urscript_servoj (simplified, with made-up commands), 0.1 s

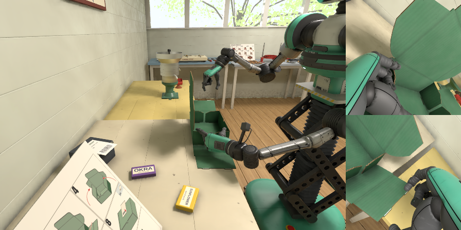R joints 16 35 -7 116 40 -82 2, 482 -240 160, -1 0 -100, 94 34 -1, 43, tips 15 7 119, 15 86 120, 6 43 74, -10 40 66, -21 39 59. L joints 19 11 -1 61 106 -59 -16, 541 107 76, -3 -100 -6, -100 3 1, 70, tips 16 11 123, 15 -105 124, 6 -43 74, -10 -40 67, -22 -39 60. Torso joints 306. Base. Camera 704 855 470, 0 -92 -40, -100 1 -1
right: servoj([0.2807, 0.6073, -0.1187, 2.0168, 0.6989, -1.4322, 0.0407])
right: rq_move(142)
right: set_thumb([0.015, 0.007, 0.119])
right: set_index([0.015, 0.086, 0.120])
right: set_middle([0.006, 0.043, 0.074])
right: set_ring([-0.010, 0.040, 0.066])
right: set_little([-0.021, 0.039, 0.059])
left: servoj([0.3336, 0.1898, -0.0180, 1.0585, 1.8426, -1.0360, -0.2730])
left: rq_move(68)
left: set_thumb([0.016, 0.011, 0.123])
left: set_index([0.015, -0.105, 0.124])
left: set_middle([0.006, -0.043, 0.074])
left: set_ring([-0.010, -0.040, 0.067])
left: set_little([-0.022, -0.039, 0.060])
set_torso([0.306])
set_base([0.000, 0.000, 0.0000])

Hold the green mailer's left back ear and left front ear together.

right: servoj([0.2893, 0.6058, -0.1235, 2.0106, 0.6958, -1.4360, 0.0417])
right: set_middle([0.006, 0.044, 0.074])
right: set_ring([-0.010, 0.041, 0.066])
right: set_little([-0.021, 0.039, 0.060])
left: servoj([0.3432, 0.1844, -0.0178, 1.0208, 1.8418, -1.0415, -0.2933])
left: rq_move(61)
left: set_thumb([0.003, 0.012, 0.121])
left: set_index([0.009, -0.110, 0.121])
left: set_middle([0.006, -0.043, 0.075])
left: set_ring([-0.010, -0.041, 0.067])
left: set_little([-0.021, -0.039, 0.060])
set_base([0.000, 0.000, -0.0002])
